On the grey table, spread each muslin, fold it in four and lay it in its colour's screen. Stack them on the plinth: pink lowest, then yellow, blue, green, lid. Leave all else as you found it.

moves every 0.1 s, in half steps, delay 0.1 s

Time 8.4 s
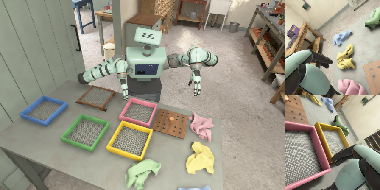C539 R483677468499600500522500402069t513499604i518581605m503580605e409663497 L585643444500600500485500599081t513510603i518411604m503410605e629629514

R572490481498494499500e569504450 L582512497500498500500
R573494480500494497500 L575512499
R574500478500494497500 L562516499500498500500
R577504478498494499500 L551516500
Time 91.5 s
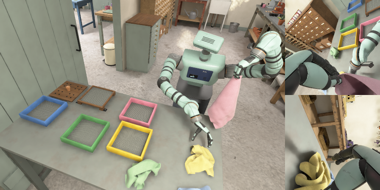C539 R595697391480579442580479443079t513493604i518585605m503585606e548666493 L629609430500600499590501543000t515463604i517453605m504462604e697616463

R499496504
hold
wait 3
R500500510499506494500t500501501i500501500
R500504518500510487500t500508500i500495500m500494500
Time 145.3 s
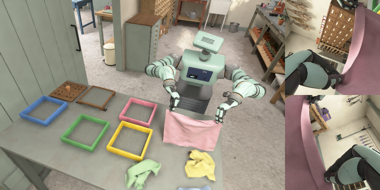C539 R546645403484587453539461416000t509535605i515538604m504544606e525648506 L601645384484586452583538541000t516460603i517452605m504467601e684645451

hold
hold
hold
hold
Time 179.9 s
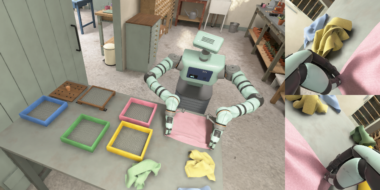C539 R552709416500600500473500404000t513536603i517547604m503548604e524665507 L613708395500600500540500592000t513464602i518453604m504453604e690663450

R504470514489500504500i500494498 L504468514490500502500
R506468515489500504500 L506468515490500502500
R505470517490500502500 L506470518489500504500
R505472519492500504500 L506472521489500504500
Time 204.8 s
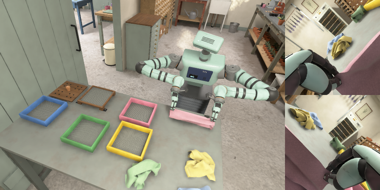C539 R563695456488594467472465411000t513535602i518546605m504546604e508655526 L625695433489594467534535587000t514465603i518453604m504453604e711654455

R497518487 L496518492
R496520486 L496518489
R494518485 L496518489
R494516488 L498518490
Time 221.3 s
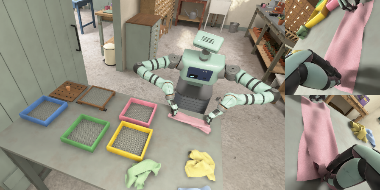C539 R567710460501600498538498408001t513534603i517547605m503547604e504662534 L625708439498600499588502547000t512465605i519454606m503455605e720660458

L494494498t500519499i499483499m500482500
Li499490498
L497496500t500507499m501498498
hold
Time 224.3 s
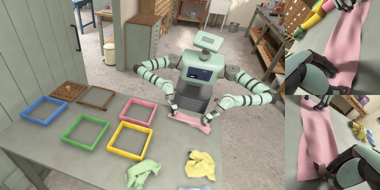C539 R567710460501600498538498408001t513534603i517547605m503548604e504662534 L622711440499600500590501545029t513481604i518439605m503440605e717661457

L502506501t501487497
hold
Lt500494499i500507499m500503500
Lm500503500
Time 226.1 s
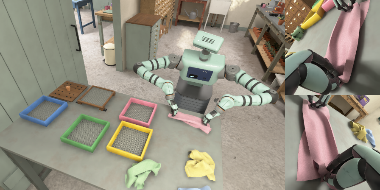C539 R567710460501600498538498408001t513534603i518547605m503548604e504662534 L622711440499600500590501545000t513463602i518452604m503452604e716661457

Lm500502500
hold
Li500507498
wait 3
Lm500502499
hold
R499498502 L503500503
R500492500502498501500 L504492501501498498500
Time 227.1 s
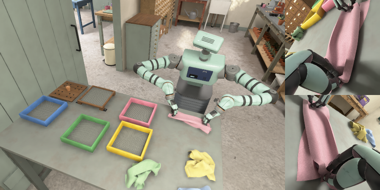C539 R567710460501600498538498408001t513534603i518547605m503548604e504662534 L622711440499600500590501545000t513463602i518452604m503453604e717661457

R500484500 L503484500501496498500
R500474500502500501500 L502474501500496500500t501494498
R500466497502500501500 L502464501500496500500
R499458494500500503500 L501456498498496499500
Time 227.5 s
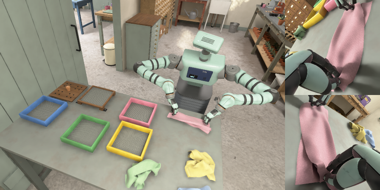C539 R567707459501600499539499408000t513534603i518547605m503547604e504660533 L622707439500600500588500547000t513463602i518453604m503454603e717659457

R498452490499500502500 L498452493497498500500i499507498
R497446487496500502500 L496446489496500502500
R497440487495500503500 L496440486493500502500
R496440486495500503500 L497440485m500501500
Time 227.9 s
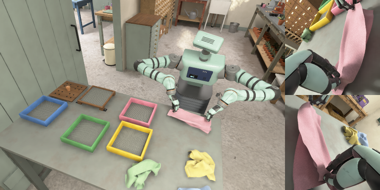C539 R566694456498600497539498408000t513534603i518547605m503547604e505653532 L621695437499600497588502548000t513464602i518453605m503454603e716652457

R495438483493500502500 L495440483493500502500
R493436477490500502500 L492436478490500502500
R493434474489500504500 L492434475489500504500
R491434472489500504500 L491434472489500504500
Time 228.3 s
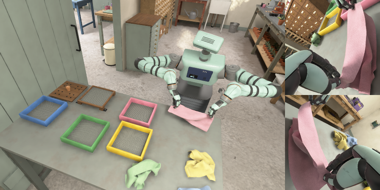C539 R564683452497600492539494408000t513534603i518547605m503547604e506649531 L620683432498600492588506548000t513464602i518453605m503455603e715648457

R491432472489500504500 L491434472489500504500
R491434472489500504500 L491432472489500504500t501493498
R493440477489500504500 L492440475489500504500
R495454483490500502500e508482493 L494454482492500504500i500507497
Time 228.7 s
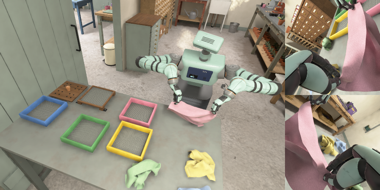C539 R562669445494599484539488409000t513534603i518547605m503547604e508645528 L618669425495599484587512547000t513464602i518453605m503455603e712644457

R498470490e506492492 L498472490493500502500t501493497i500508497m500501500
Re503502493 L500486497
Li499508497
Lt501493497
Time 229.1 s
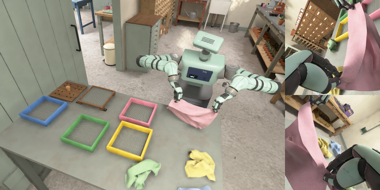C539 R561664443493598481540485409000t513534603i518547605m503547604e509642527 L617664423493598481587515546000t513463602i518453605m503455604e711642456

hold
hold
hold
hold
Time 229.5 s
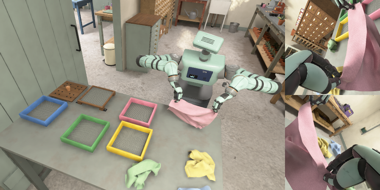C539 R561664443493598481539485409000t513534603i518547605m503547604e509642527 L617664423493598480587515546000t513463602i518453605m503455604e711642456

hold
hold
L502498504
hold
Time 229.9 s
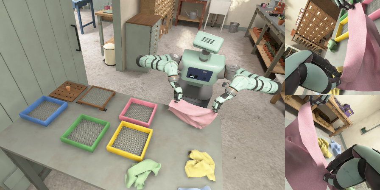C539 R561664443493598481539485409000t513534603i518547605m503547604e509642527 L617664423493598480587515546000t513463602i518453605m503455604e711642456

hold
hold
hold
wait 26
R497496485497500500500 L497496485
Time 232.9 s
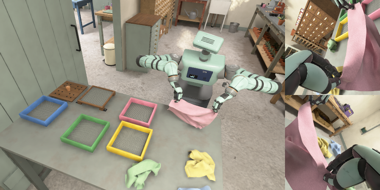C539 R561664443493598481539485409000t513534603i518547605m503547604e509642527 L617664423493598480587515546000t513463602i518453605m503455604e711642456

R495494465496500502500 L494494467497500500500
R490494448494500501500 L490494448496500502500
R489496440494502501500 L487496440495500503500
R492504447496502502500 L490502448
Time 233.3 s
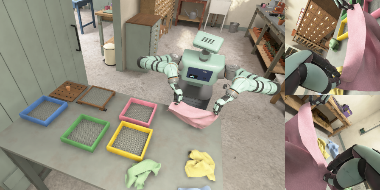C539 R560663435493597479540483410000t513534603i518547605m503547604e512644523 L616664416493598479587516546000t513463602i518453605m503455604e708643455

R495512465 L496512466
R501530496501500498500 L503532497501500498500
R506548521505500497500 L506548521507498498500
R510556529508500496500 L509552530510498498500e513514503
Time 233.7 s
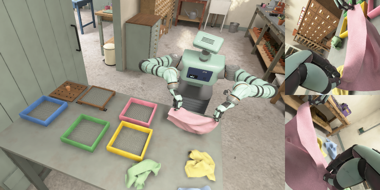C539 R559667428492597479539483409000t513534603i518547605m503547604e514647518 L614668408493598479587516546000t513463602i518453605m503455604e705647453

R510556532510500498500 L512554530508500496500
R510554532511500496500 L512554530511500496500
R512552530511500496500 L510554532511500496500
R509548530511500496500 L508550532510500498500
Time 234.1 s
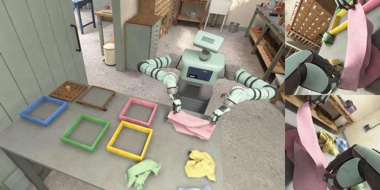C539 R561682435495599486539489408000t513534603i518547605m503547604e511652522 L617682416496599487587510548000t513463602i518453605m503455604e709651454

R508546532511500496500 L509546533510500498500
R509546533510500498500 L511544534511502496500
R509544533510500498500 L509544533511502496500
R509544533511500496500 L509544533511500496500
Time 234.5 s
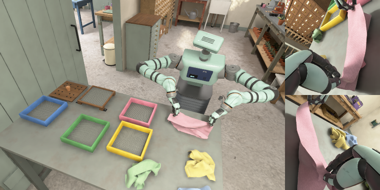C539 R563692441497600493538494408000t513534603i518547605m503547604e510655524 L619692422498600494588505548000t513463602i518453605m503455604e712654455

R509544533511500496500 L509542533510500498500
R508534532 L506532531507500498500
R507524529 L506524528
R506518528 L506518528
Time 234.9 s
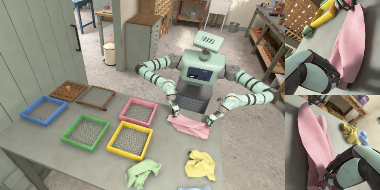C539 R565701448500600499538499408000t513534603i518547605m503547604e508658526 L620701429500600500588500548000t513463602i518453605m503455604e713657456

R506516528 L506516528
R504512521 L505512522
R503508515 L503508515
L501504508
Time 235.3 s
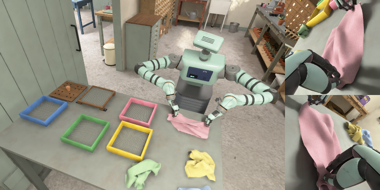C539 R566706453500600499538499408000t513534603i518547605m503547604e506660529 L622705434500600500588500548000t513463602i518453605m503455604e715659456

hold
hold
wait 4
L502494501
hold
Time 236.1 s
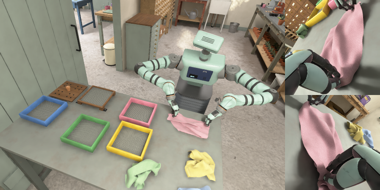C539 R566706454500600499538500408000t513534603i518547605m503547604e506660529 L622706435500600501588500548000t513463602i518453605m503455604e715659456

hold
L500498503
hold
Rt500503499i500499499m500502500
Rt500491501i500509500m500510501
Rt500482502i500516501m500513501
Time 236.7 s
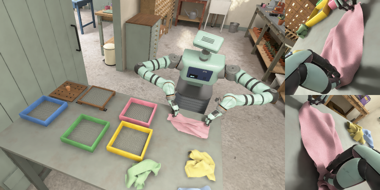C539 R566706454500600499538500408001t513534603i518547605m503548604e506660529 L622706435500600501588500548000t513463602i518453605m503455604e716659456

Rt500480501i500517501m500514501
Rt500487500i500510500
Ri500504500
hold
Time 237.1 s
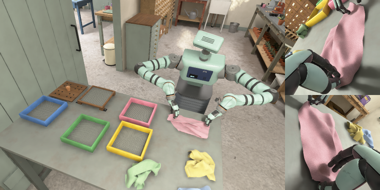C539 R566706454500600499538500408034t513516604i518563605m503563605e506660529 L622706435500600501588500548000t513463602i518453605m503455604e716659456

hold
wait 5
R499490504
R499482507
R498474509
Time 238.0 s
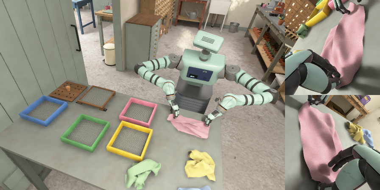C539 R566706454500600500538500408036t513515604i518564605m503563605e506660530 L622706435500600501588500548000t513463602i518453605m503455604e716659456

R497470510
R497468510501498498500
R498468509
R498474509
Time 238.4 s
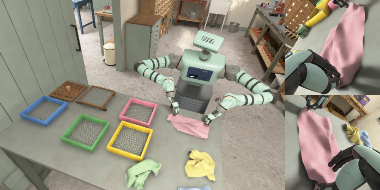C539 R565699456500600500539500408036t513515604i518564605m503563605e505656532 L622706435500600501588500548000t513463602i518453605m503455604e716659456

R499482507
hold
R500494503
hold
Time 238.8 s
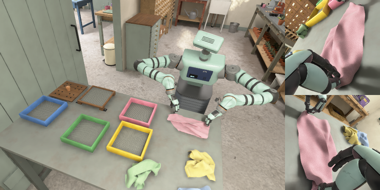C539 R565696457501600500539500408036t513515604i518564605m503563605e505654532 L622706435500600501588500548000t513463602i518453605m503455604e716659456

hold
R505504497494500498500
R512512494487502494500
R518518494478502492500
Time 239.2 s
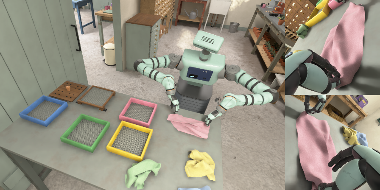C539 R566698456502600495538495408036t513515604i518564605m503563605e505656533 L622706435500600501588500548000t513463602i518453605m503455604e716659456

R521522494472500490500
R522524492472500487500e495544509
R522524492472500487500e498548509
R518522494479500491500
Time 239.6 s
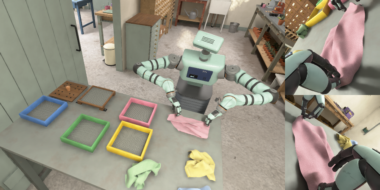C539 R571703453510596475537473411036t513515604i518564605m503563605e503666535 L622706435500600501588500548000t513463602i518453605m503455604e716659456

R511518496487500494500
R506518499
R503516503497500500500
R502512507
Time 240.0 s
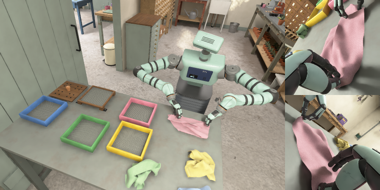C539 R573708452513594469536466413036t513515604i518564605m503563605e504671536 L622706435500600501588500548000t513463602i518453605m503455604e716659456

R503508513
R504502521t500500501
R504502529t500498501
R506500531
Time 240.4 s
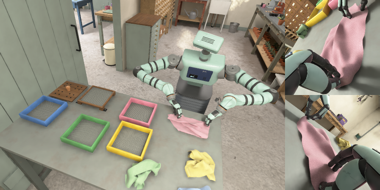C539 R573709456512594468536466413031t512519604i518564605m503563605e503672539 L622706435500600501588500548000t513463602i518453605m503455604e716659456

R506500531t500494501
R504500529t501493501
R504500529
R505500525t501492501
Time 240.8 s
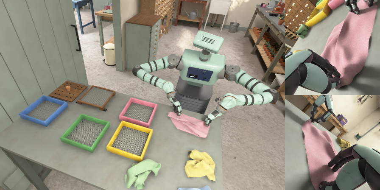C539 R574709461512594468536466413032t512519604i518564605m503563605e502672541 L622706435500600501588500548000t513463602i518453605m503455604e716659456

R503500518t501492501
Rt501492501
R501502506t501491501
R500502503
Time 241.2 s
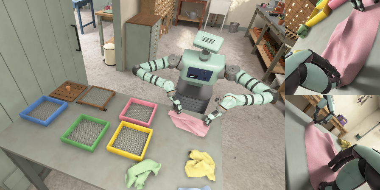C539 R575708464513594468536466413033t512517604i518564605m503563605e502672543 L622706435500600501588500548000t513463602i518453605m503455604e716659456

Rt502491501
Rt502490501
Rt502491501i500499500m500499500
R500496503504494501500
R500490503512488504500
R499482502516480508500t501493500
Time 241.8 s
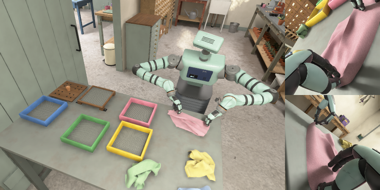C539 R575708464512596473541471413038t514512605i518563605m503563605e501669542 L622706435500600501588500548000t513463602i518453605m503455604e716659456

R502476501518474509500t500497500
R502480504515472510500t499505499
R503488505511468509500t499507499
R503494505508466509500
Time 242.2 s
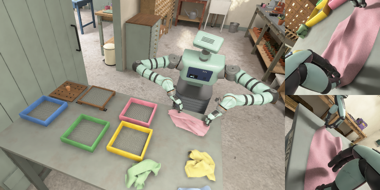C539 R575705465510598485558483420039t514511605i518563605m503562605e502661539 L622706435500600501588500548000t513463602i518453605m503455604e716659456

R502496507508466509500
R504494508508466509500
R504494508508466509500
R505496507508466509500
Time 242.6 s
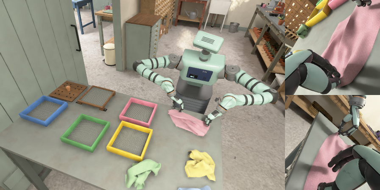C539 R575704466506600493577492437035t513515604i518563605m503562605e503658536 L622706435500600501588500548000t513463602i518453605m503455604e716659456

R505496507507468508500
R503496505506474505500
R502496504505482504500
R502496504
